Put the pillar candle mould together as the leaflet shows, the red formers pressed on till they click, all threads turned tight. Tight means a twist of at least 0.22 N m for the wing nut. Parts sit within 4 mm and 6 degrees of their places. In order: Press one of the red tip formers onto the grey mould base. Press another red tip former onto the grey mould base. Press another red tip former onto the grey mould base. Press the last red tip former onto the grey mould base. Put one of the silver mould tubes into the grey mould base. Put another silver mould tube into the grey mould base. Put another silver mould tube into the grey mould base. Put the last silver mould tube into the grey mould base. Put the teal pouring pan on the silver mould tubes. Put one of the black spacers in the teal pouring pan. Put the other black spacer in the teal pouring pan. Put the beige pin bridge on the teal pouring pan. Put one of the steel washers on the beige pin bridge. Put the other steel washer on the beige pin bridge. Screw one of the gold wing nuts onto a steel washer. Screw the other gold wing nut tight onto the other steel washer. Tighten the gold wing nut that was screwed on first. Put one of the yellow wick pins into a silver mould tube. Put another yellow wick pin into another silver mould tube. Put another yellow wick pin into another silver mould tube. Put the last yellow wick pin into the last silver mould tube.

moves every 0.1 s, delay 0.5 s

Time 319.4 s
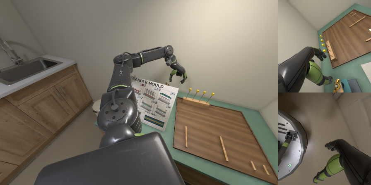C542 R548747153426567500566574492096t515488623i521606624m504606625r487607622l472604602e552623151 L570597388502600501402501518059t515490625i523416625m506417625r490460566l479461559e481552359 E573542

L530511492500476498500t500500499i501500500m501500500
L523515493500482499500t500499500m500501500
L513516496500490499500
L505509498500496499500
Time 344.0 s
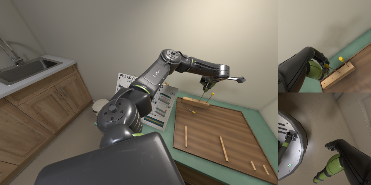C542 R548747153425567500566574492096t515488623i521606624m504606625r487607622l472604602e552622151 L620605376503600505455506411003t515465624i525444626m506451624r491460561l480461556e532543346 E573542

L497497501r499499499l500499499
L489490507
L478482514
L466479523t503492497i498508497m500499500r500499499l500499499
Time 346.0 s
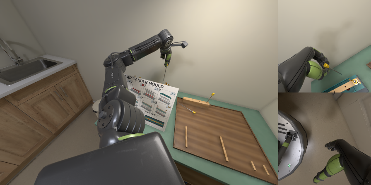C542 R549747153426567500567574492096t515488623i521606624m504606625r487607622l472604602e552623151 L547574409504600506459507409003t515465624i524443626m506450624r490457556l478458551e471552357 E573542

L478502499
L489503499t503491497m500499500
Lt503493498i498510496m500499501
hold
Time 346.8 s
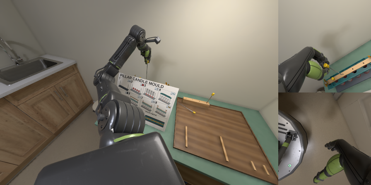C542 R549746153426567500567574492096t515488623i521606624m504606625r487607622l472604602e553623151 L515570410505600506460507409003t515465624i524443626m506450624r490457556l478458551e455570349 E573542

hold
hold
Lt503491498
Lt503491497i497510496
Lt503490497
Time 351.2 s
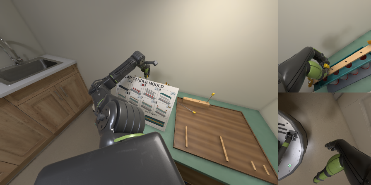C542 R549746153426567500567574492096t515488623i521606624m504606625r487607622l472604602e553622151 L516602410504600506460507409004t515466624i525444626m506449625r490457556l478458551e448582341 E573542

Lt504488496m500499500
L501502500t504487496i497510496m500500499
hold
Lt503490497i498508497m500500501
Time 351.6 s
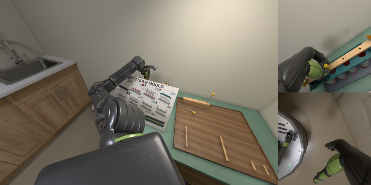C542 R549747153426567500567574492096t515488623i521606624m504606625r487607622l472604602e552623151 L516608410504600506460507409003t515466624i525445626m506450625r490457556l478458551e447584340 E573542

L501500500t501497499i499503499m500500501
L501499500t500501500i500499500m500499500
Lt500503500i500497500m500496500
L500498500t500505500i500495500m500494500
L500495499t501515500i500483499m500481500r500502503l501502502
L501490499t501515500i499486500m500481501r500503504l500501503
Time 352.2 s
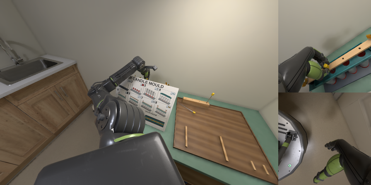C542 R549747154426567500567574492096t515488623i521606624m504606625r487607622l472604602e553623151 L516608410504600506460507409003t514466624i525445626m506450624r490457556l478458551e447584340 E573542

L501484499t501506500i499491500r500502506l501502505
L503480498t500498500l500501503
L515481493
L531484488r500500502l500500502e514488514
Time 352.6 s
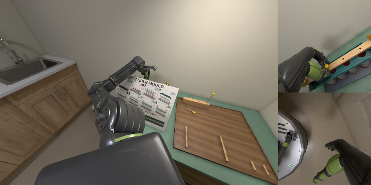C542 R549747153426567500567574492096t515488623i521606624m504606625r487607622l472604602e552623151 L516608410504600506460507409013t514471624i525440626m506445624r490457556l478458551e447584340 E573542

L545489485r500500502e521483519
L553492482r500500502
L557494480500501501500r500500502l500500502
L559495480e529449523
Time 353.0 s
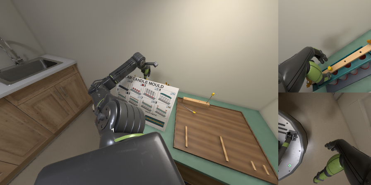C542 R549747153426567500567574492096t515488623i521606624m504606625r487607622l472604602e553623151 L517601410504600506460507409036t515479624i524428626m506428625r490460562l479460556e448582341 E573542

L559497480500501500500e536448521
L560498478l501501501
L559498478500501500500
L560498478e553470507
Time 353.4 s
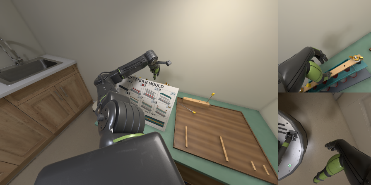C542 R549747153426567500567574492096t515488623i521606624m504606625r487607622l472604602e552623151 L537598403504600506460507409035t515478624i524428626m506428625r490460565l478460558e455574348 E573542

L559499479500501500500
L559500478
L558500479500501499500
L558502478500502499500
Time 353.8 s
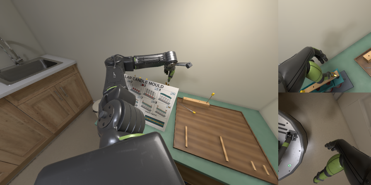C542 R549747153426567500566574492096t515488623i521606624m504606625r487607622l472604602e552623151 L562597395503600506459507409035t515478624i524428626m506428625r490460566l479461560e471553357 E573542

L557503479500501500500
L556503479500501500500e559496479
L553505480500501500500e555498475
L549506482
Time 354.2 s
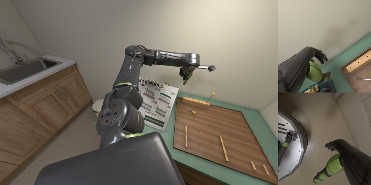C542 R548746153426567500566574492096t515488623i521606624m504606625r487607622l472604602e552622151 L587597386503600506458506410035t515478624i524428626m506428625r490460566l479461560e495542358 E573542

L542507485
L535508487
L525510491
L515511494500501500500
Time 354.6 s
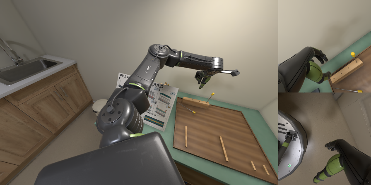C542 R548747153426567500566574492096t515488623i521606624m504606625r487607622l472604602e552623151 L612599378502600505456506410035t515478624i524428626m506428625r490460566l479461560e520539351 E573542

L506507498
L501502500500500499500
hold
hold
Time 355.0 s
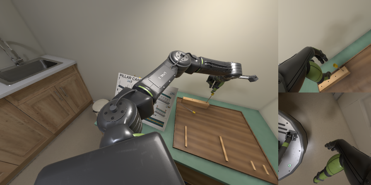C542 R548747153425567500566574492096t515488623i521606624m504606625r487607622l472604602e551622151 L629603372502600506456506411035t515478624i524428626m506428625r490460566l479461560e539542340 E573542

hold
hold
L498499500
L497498500
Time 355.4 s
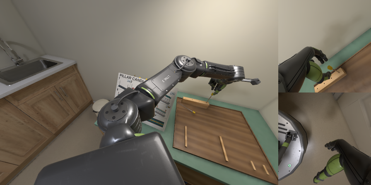C542 R548747153426567500566574492096t515488623i521606624m504606625r487607622l472604602e552622151 L633605371503600505455506411035t515478624i524428626m506428625r490460566l479461560e544546336 E573542

hold
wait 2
L500505501t500496500i500506499m500504500
L501510502i500506499
L500512501t500496500i500505500m500504500
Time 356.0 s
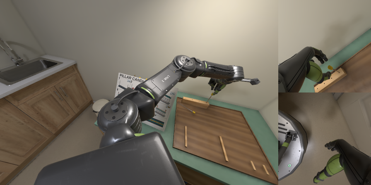C542 R548747153425567500566574492096t515488623i521606624m504606625r487607622l472604602e552622151 L632605371503600505455506411035t515478624i524428626m506428625r490460566l479461560e543546337 E573542

L499511500t500496500i500503500m500504500
L499509500i500503500m500504500
L499506500t500497500i500504500m500504500
L499502499t500496500i500504500m500504500
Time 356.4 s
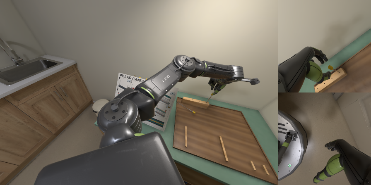C542 R548747153426567500566574492096t515488623i521606624m504606625r487607622l472604602e552622151 L632606371503600505455506411033t515477624i524429625m506429625r490460566l479461560e544546337 E573542

Li500504500m500504500
Lt500496500i500504500m500504500
Lt500496500i500504500m500504500
Lt500496500i500504500m500504500
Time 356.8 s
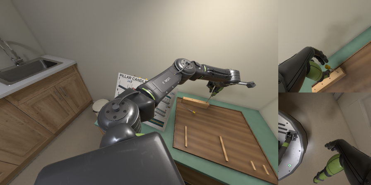C542 R548747153425567500566574492096t515488623i521606624m504606625r487607622l472604602e552622151 L633611372503600505455506411022t515472624i524435625m506435625r490460566l479461560e545549336 E573542

Lt500501500i500505500m500504500
Li499500500m500504500
Lm500505500
L499495500m500505500
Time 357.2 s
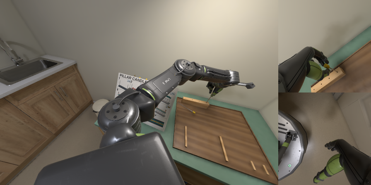C542 R548747153425567500566574492096t515488623i521606624m504606625r487607622l472604602e552622151 L633612372503600505455506411013t515468624i524440625m506440625r490460566l479461560e545550336 E573542

L498490500t500495499i500503499m500500499
L498483499t501490497i500507498m500501498r500500498l500499498
L499478499t501485495i499509497m500503497r500500497l500500497
L499471499t502486496e501485498
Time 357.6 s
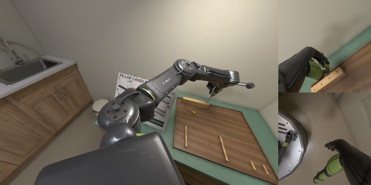C542 R548747153425567500566574492096t515488623i521606624m504606625r487607622l472604602e552622151 L633612372503600505455506411010t515469625i524443626m506445625r490460566l479461560e545549336 E573542

L499468500i498509497r500500497l501500497
L499478499i498510497m500501500r500500497
L499491499i497511496r500500497l501499498
Lt504489497i497512496m500501500r500500497l500500498
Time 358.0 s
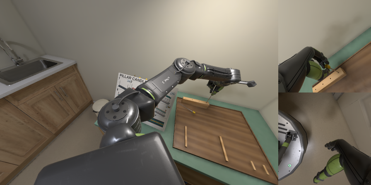C542 R548747153425567500566574492096t515488623i521606624m504606625r487607622l472604602e552622151 L632609372503600505455506411006t515466624i524443625m506448624r490460565l479461559e544548337 E573542

hold
Li497513496r500499497l500500498
hold
L495492501
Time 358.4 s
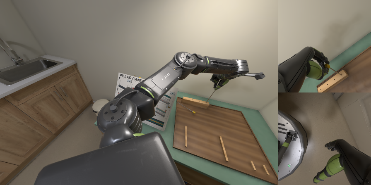C542 R548747154426567500566574492096t515488623i521606624m504606625r487607622l472604602e552622151 L633598372503600505455506411002t514463623i525442626m506451622r490460561l479461555e544542336 E573542

L488479503t505488496r499499499l500499499
L479467506
L470461508500500499500
L463458510501499499500t505488496i497513495r500499499l500499499e463476519
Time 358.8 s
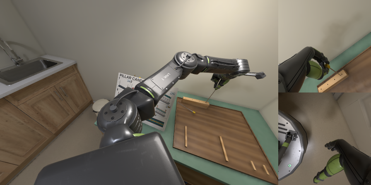C542 R548747153425567500566574492096t515488623i521606624m504606625r487607622l472604602e552622151 L633598372503600505455506411002t514464624i525443626m506451623r491460558l479461553e544542336 E573542

L458456512501499499500
L454458514
L450463515500499499500
L446469516500499499500
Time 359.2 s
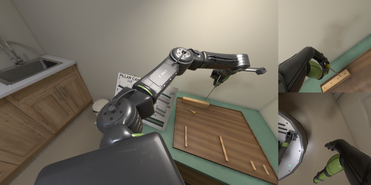C542 R548747153425567500566574492096t515488623i521606624m504606625r487607622l472604602e552622151 L628590373503600506455506411002t514464624i524443627m506451623r490459557l479460552e538538340 E573542

L442476517500499499500
L440482518501499499500e446510513
L439488518501499499500e447515510
L439493518500499499500
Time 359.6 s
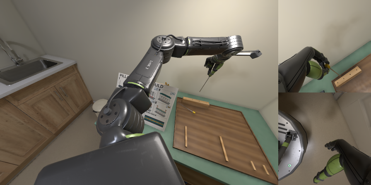C542 R548747153426567500566574492096t515488623i521606624m504606625r487607622l472604602e552623151 L611573378505600507456508410002t514464624i524443626m506451623r490458556l478459551e521530349 E573542

L439496518500499499500t506488496i497514494r500499500
L439498518501499499500
L438499518i497513495m500499501
L440500517500499500500
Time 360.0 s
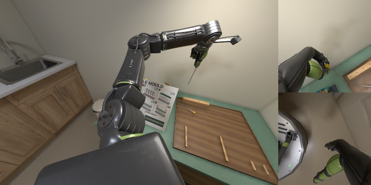C542 R548747153425567500566574492096t515488623i521606624m504606625r487607622l472604602e552622151 L588563386507599507458510410002t514464624i524443626m506451623r490458556l478459551e498531356 E573542

L444501516500499500500m500501499
L451503514501499500500
L458506512501499500500
L468509509500499500500e487525492
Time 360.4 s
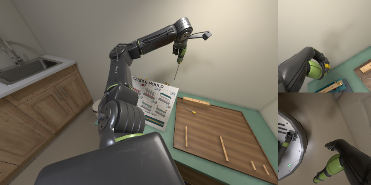C542 R548746153426567500566574492096t515488623i521606624m504606625r487607622l472604602e552622151 L563561393509599508459511409002t515464624i524443626m506452622r490457556l478459551e477544358 E573542

L481513505
L491513502
hold
hold
